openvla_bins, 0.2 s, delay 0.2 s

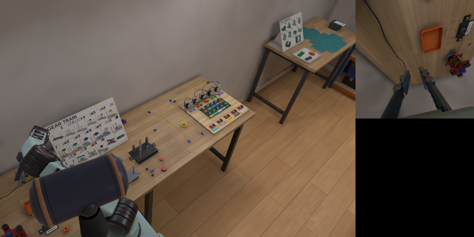R -782 303 1351, -49 83 28, 67 56 -48, 32. Base. Camera 1384, 9 -70 -71

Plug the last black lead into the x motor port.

91 138 121 120 122 131 59 128 128 128
